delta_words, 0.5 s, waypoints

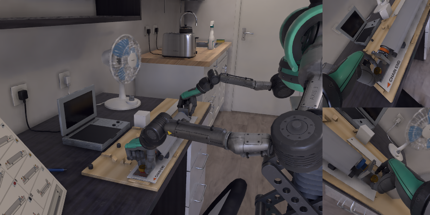R 120 466 1262, -8 100 5, -96 -9 25, 18, tips 14 25 125, 15 71 125, 6 45 62, -10 42 56, -22 42 51. L -57 469 772, -4 100 7, 55 8 -83, 16, tips 16 -28 124, 15 -72 125, 7 -45 63, -10 -43 56, -22 -42 51. Base. Camera 511, 0 33 94, 100 0 0

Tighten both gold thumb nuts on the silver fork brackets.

R right 1 down 1 away 3 tipnear 1 ccw 53 tipright 1 open 2t500498500i500500500m500499510r500498508l501497506 L right 1 down 1 away 2 tipnear 1 ccw 55 tipleft 1 open 4t500504500i500501501m500501507r501503504l501503503 B501500500
